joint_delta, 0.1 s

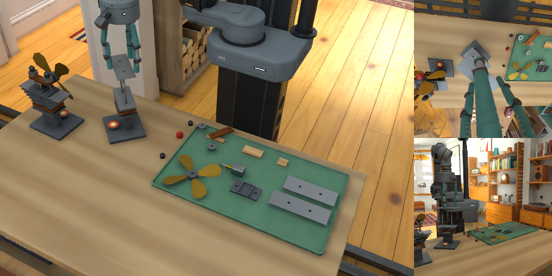R joints 87 -77 15 98 -23 79 101, 406 -213 244, 1 -1 -100, -73 68 -1, 73. Torso joints 790. Base. Camera 1233 449 899, -67 -32 -67, -45 89 3

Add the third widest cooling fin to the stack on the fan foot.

R504502505505501488498496 B500500500
